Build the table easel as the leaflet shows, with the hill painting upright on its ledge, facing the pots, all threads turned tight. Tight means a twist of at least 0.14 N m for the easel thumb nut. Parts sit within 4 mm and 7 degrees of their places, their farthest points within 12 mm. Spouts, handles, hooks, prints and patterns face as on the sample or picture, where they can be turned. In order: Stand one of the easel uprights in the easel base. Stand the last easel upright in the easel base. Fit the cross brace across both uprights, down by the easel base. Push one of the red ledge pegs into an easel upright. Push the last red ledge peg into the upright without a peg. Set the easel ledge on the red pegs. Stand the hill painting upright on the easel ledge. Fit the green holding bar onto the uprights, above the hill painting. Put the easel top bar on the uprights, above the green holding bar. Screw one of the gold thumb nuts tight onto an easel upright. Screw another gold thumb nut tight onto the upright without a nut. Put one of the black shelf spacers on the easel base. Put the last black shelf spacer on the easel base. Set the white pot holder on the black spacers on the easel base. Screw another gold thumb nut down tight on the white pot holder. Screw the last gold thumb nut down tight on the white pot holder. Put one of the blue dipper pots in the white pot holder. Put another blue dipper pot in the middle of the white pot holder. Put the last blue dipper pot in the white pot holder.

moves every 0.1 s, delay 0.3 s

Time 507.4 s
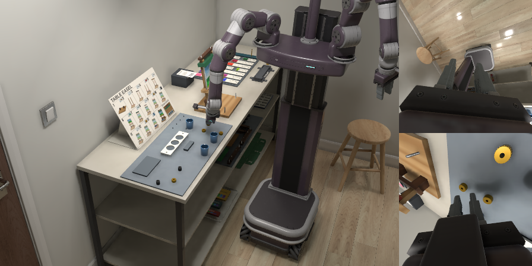C534 R517816746493583555486554417049e531699721 L703728657520596518419526447040e681612681

R498494497491521505500
R499496497493517504500
R499498498494515504500
R498498497494516504500
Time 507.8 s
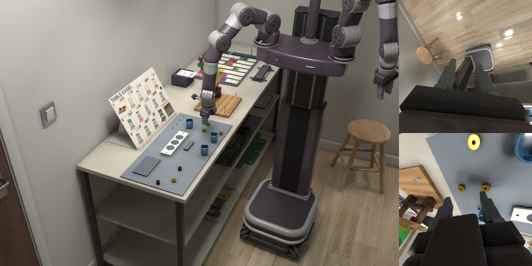C534 R516812744503591542452538421059e527692726 L703728657520596518419526447040e681612681

R498499496492520505500
R496501495490525507500
R496503495489527507500
R496505495488526507500
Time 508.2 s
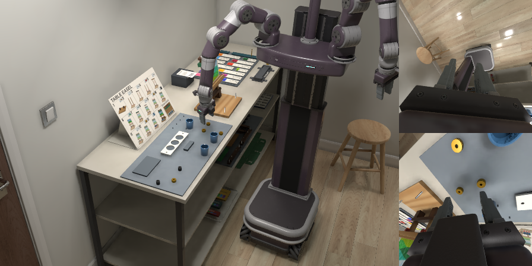C534 R516812743507594533434529431059e525690729 L703728657520596518419526447040e681612681

R496507495488526507500
R496508495489526507500
R496508495490523506500
R497507496492518505500
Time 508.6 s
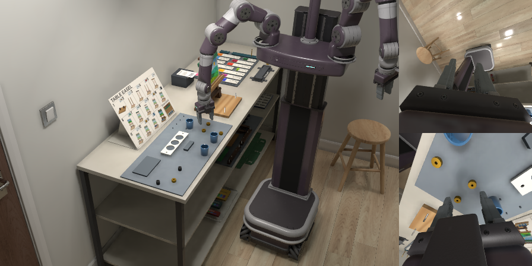C534 R513814740505599512408510463059e523689737 L703728657520596518419526447040e681612681

R497503498495511503500
hold
hold
hold
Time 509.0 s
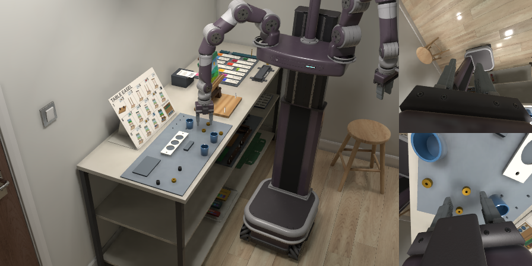C534 R512817738500600500401500489059e520690740 L703728657520596518419526447040e681612681

hold
hold
R502499500
hold
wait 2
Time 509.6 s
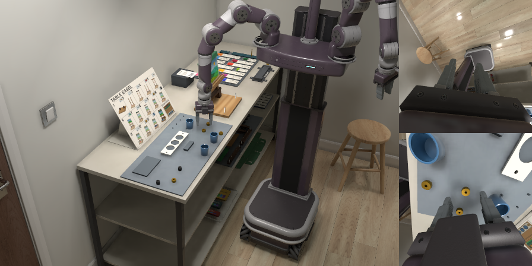C534 R512817738500600500401500490059e519690740 L703728657520596518419526447040e681612681

R500505502500499500478
R500510502
R500512502
R500512501
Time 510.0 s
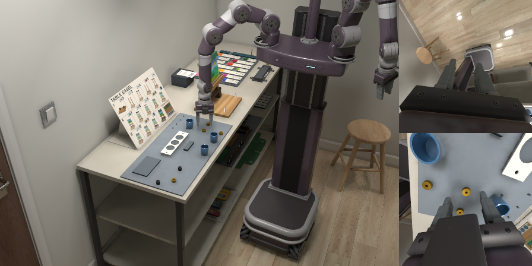C534 R512817738500600500401500489059e519690740 L703728657520596518419526447040e681612681

R500513501
R500513501
R500512500
R500510500
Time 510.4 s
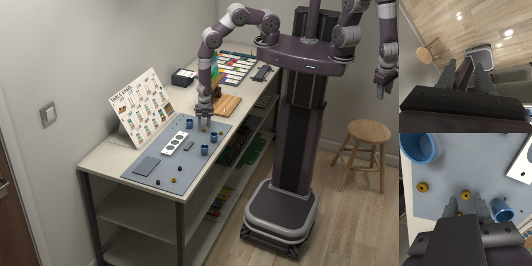C534 R512824738500600500401500489037e519697740 L703728657520596518419526447040e681612681

R501506500
hold
hold
R500499501500499500462
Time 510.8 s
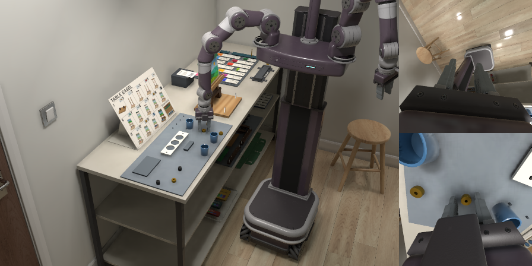C534 R512828738500600500401500489037e519701740 L703728657520596518419526447040e681612681

hold
R501499501500500500500
hold
R500498500
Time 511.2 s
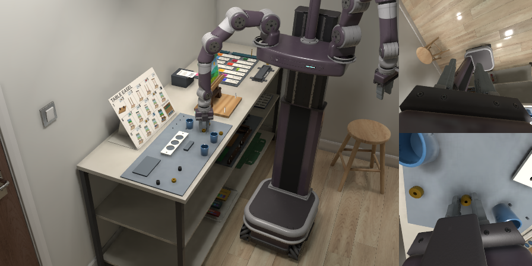C534 R512828738500600500401500488021e519701740 L703728657520596518419526447040e681612681

R500492500
R500485500
R501480500
R502479501
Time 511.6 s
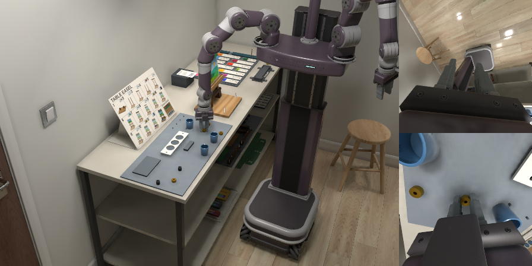C534 R511827738500600500401500488021e519700740 L703728657520596518419526447040e681612681

R501481501
R501485501
hold
hold
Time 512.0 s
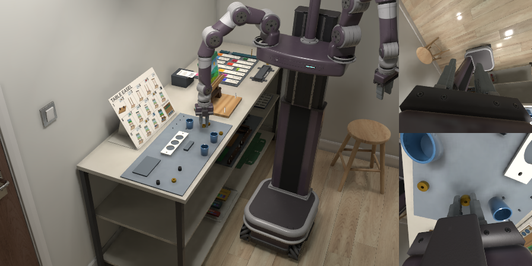C534 R511819738500600500401500488021e519692741 L703728657520596518419526447040e681612681

R501499500
hold
hold
R501489501
